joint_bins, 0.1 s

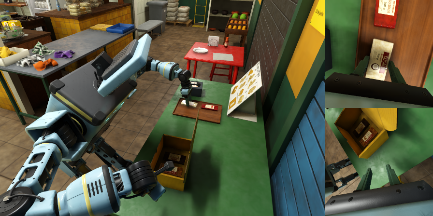R joints 144 66 -103 108 122 -76 -22, 478 -265 160, -2 46 -89, 88 -41 -23, 40. L joints 139 94 -113 106 85 -71 10, 439 545 25, 23 -2 -97, -5 -100 1, 55. Torso joints 316. Base. Camera 643 -661 810, -26 78 -57, 94 33 1

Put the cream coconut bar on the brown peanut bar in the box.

128 128 128 128 128 128 128 93 130 129 135 129 130 119 127 115 128 128 128 128
